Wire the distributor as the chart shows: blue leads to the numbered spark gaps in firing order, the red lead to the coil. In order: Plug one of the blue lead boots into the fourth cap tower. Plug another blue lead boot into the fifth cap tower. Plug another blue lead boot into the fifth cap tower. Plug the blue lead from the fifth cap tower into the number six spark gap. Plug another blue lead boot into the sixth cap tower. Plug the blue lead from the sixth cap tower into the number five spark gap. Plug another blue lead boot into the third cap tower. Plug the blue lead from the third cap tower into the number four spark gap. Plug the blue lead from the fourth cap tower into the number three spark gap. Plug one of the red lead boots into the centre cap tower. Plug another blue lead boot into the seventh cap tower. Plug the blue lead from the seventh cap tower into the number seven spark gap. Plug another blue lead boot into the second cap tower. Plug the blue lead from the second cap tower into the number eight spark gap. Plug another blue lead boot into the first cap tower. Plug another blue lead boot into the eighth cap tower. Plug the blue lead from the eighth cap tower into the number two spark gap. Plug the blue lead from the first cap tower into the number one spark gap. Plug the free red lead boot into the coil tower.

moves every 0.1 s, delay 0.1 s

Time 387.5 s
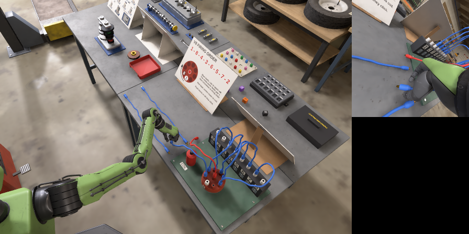C554 R495811433501598478600498494016t515525625i515569626m506543574r490540566e455760371

R500507501
hold
R500500500500500500500
Rt500501500i500499500
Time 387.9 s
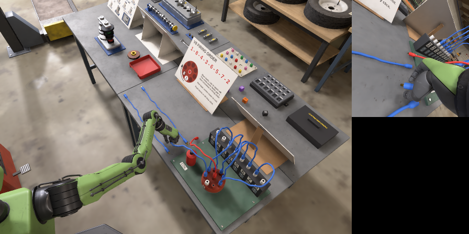C554 R495815433500598479600499495016t515525625i515569626m506543574r490540566e454760371

hold
Rt500505500i500496500
Rt500506500i500495500
Rt500506500i500495500
Rt500505500i500494500
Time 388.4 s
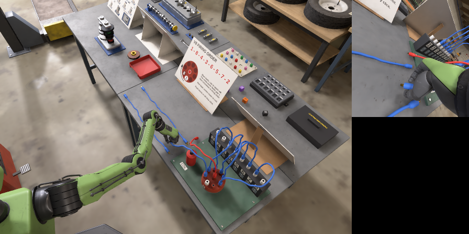C554 R495815433500598479600499495009t516530625i516565626m506543574r490540566e454760371

Rt499505500i500494500
Rt499505500i500494500
Rt500509497i501491497
Rt503524490i505476489m500500498r500500498
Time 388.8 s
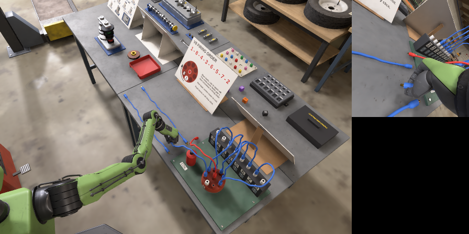C554 R495815433500598479600499495005t515533625i515561626m506543574r490540566e454760371

Rt505538480i508464479m500500497r500500497
Rt506541477i509462477m500500497
Rt506541477m500500497r500500497
Rm500500497r500500497
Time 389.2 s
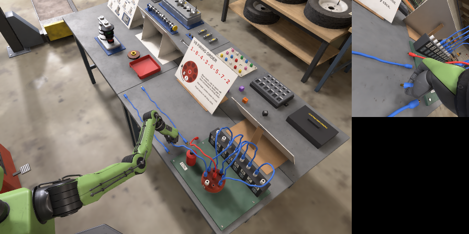C554 R495815433500598479600499495002t515534624i516559625m506543571r490540563e454760371

Ri509461477m500500497
Rt506540478i509461476m500500497r500500497
hold
R499498500m500500497r500501497
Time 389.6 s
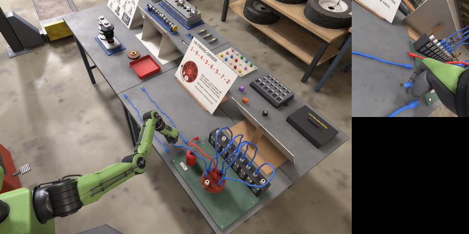C554 R495815433500598479600499495001t515535624i516560625m506544568r490541559e454760371

R499487499498499500500
R499476497495497499500m500500497r500501498
R494475496494488497500
R487480496493479495500
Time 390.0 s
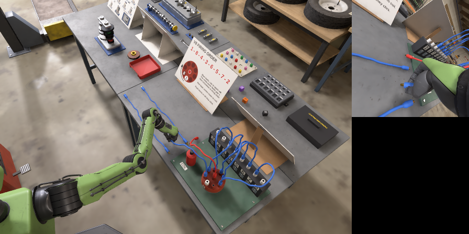C554 R494807432504597474600497502002t515535624i516560625m506544564r490542556e457760370

R482482495493473494500m500501499r500501499
R480482494494472493500
R477482492494472493500
R476482490494472492500
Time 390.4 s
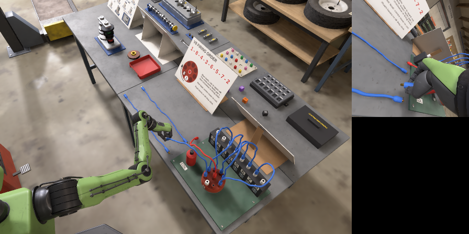C554 R488801430522593471593490536002t515535624i516560625m507545563r490543556e461763362

R476481488494472491500
R476481486494473491500
R477481485493473490500
R480482484493474489500
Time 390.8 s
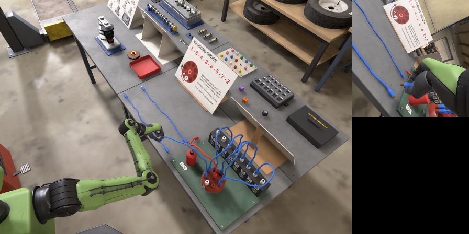C554 R478791423548585478565483574002t515535624i516560625m507545563r490543556e471760349

R483482482492475488500
R485483480491476487500
R490486480490479486500
R495489481490482486500
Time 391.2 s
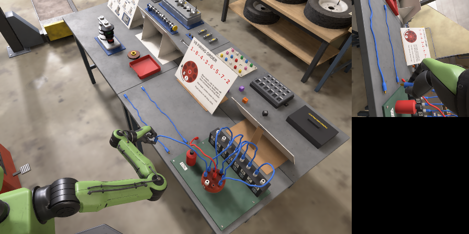C554 R473784415569571489532484593002t515535624i516560625m507545563r490543556e481749342

R501493485490486487500
R505497490491490489500
hold
R501500499498499498500
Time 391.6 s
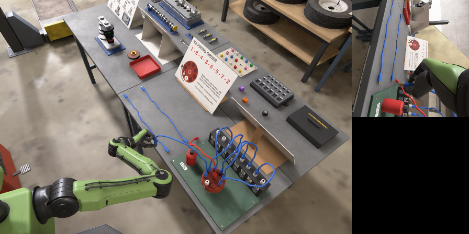C554 R475782411581559493515491598002t515535624i516560625m507545563r490543556e485739341

hold
hold
hold
B500500499
B498500492
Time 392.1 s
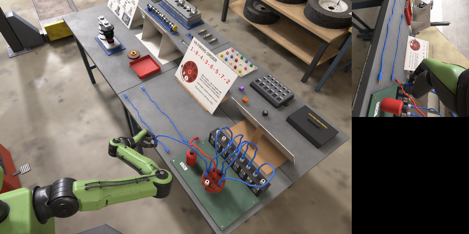C554 R475782411581559493515492599002t515535624i516560625m507545563r490543556e485739341

R500500500 B493500480
R501500499 B488500464
B484501451
B480501439
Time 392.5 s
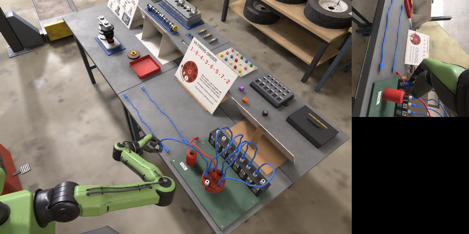C554 R487782397580558485524492597002t515535624i516560625m507545563r490543556e491739327

R500500498 B478501432
B476502426
B475502422
B475502425
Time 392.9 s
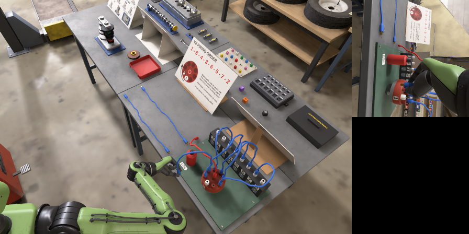C554 R507782366576558471541492591002t515535624i516560625m507545563r490543556e497739301

R500499499 B477502431
B479501437
B483501447
B487501458
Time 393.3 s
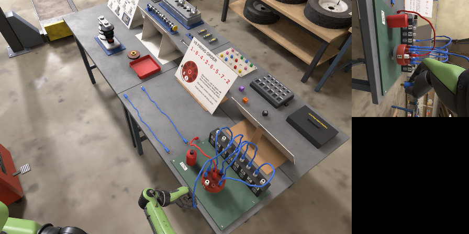C554 R521782329569558457558492581002t515535624i516560625m507545563r490543556e500738266

R500500502 B491501472
B495500488
R499499503
hold
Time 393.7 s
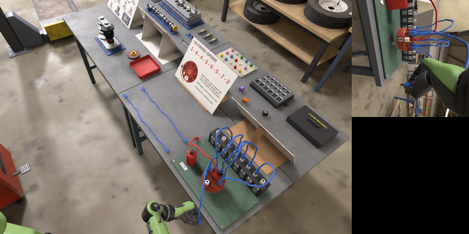C554 R525782316565559452564492577002t515535624i516560625m507545563r490543556e498739251

hold
hold
R500500499
hold
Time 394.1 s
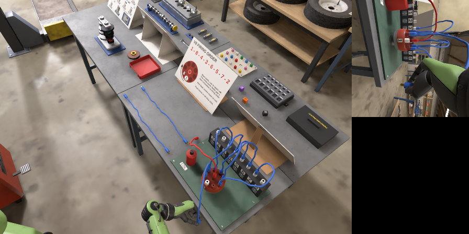C554 R525782317565559452563492577002t515535624i516560625m507545563r490543556e498739251

hold
hold
hold
hold
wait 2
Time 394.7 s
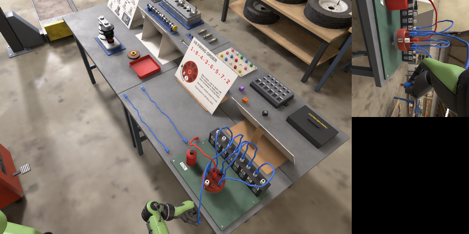C554 R525782317565559452564492577002t515535624i516560625m507545563r490543556e498739251

hold
hold
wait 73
R505502497496498498500
R512504494491495497500
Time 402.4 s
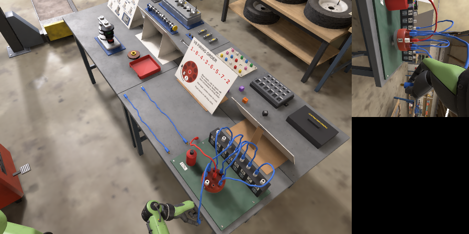C554 R525782317565559452564492577002t515535624i516560625m507545563r490543556e498739251

R522507492487493495500
R529509492486492495500
R534511494487491495500
R535511498489491497500
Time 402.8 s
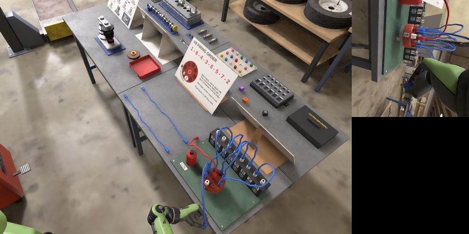C554 R533784313573546450556501583002t515535624i516560625m507545563r490543556e501730252

R536512503491490499500
R535512507494490501500
R534511510497490503500
R533511512500490504500
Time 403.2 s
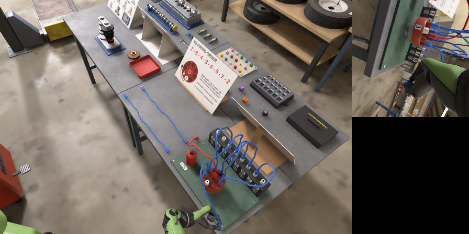C554 R549788314581537455544511589002t515535624i516560625m507545563r490543555e503721256

R532510513502490506500
R529509514502490507500
R526508512503490508500e501493506
R523506511504491509500e503482516
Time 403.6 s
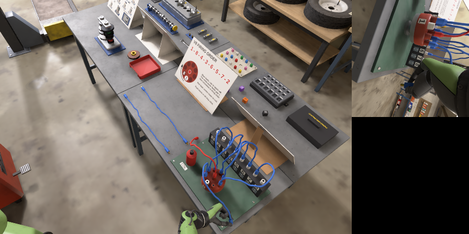C554 R563793320583545469528514595002t515535624i516560625m507545563r490543555e504717258

R520504513504491510500
R516504511505491512500
R513503508505492512500
R510502505505492512500
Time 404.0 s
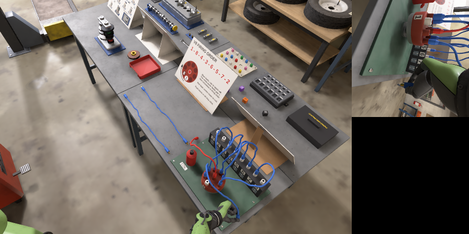C554 R571795325580557481516512598002t515535624i516560625m507545563r490543555e505713263

R507501504504492513500
R505499503504492513500
R503498501504492513500
R500497499504492514500
